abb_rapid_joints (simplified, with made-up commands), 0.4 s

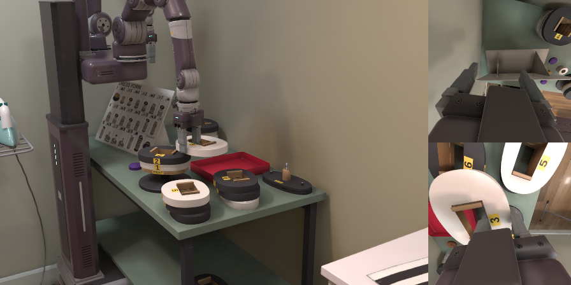R joints 82 43 33 93 1 10 -5, 108 -545 887, 0 -2 -100, -98 -21 0, 45. L joints 10 -8 37 122 -1 28 -9, 300 232 1080, -1 1 -100, 0 -100 -1, 94. Torso joints 825. Base. Camera -610 -1939 1366, 48 83 -28, 86 -51 -1
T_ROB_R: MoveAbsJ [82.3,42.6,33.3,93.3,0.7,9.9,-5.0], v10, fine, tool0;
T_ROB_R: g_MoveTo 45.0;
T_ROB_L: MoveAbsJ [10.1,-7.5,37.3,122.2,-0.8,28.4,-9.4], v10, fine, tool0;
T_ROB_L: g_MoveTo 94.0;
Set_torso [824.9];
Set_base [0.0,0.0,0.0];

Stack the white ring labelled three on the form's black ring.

T_ROB_R: MoveAbsJ [91.4,29.3,47.2,105.2,-2.6,-1.9,-36.7], v300, fine, tool0;
T_ROB_R: g_MoveTo 35.1;
T_ROB_L: MoveAbsJ [10.1,-7.5,37.3,122.2,-0.6,28.4,-9.5], v10, fine, tool0;
Set_base [0.0,-0.2,0.0];
